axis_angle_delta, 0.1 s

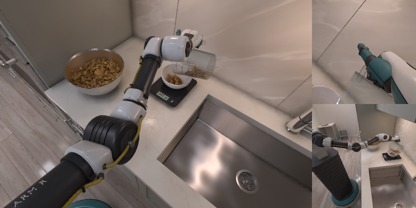R 658 -649 1126, 37 -31 -88, 76 -44 47, 0, tips 66 95 79, 22 46 60, 5 46 58, -12 44 54, -29 46 54. Camera 91 -436 1550, 58 -10 -81, -11 -99 4

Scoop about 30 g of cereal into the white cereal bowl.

position: 0.0 0.0 0.1; rotation: -0.63 0.77 -0.01 0.2; thumb: -0.2 0.1 0.1; index: 0.0 0.1 -0.3; middle: 0.0 0.1 -0.3; ring: 0.0 0.1 -0.2; little: 0.0 0.0 -0.1
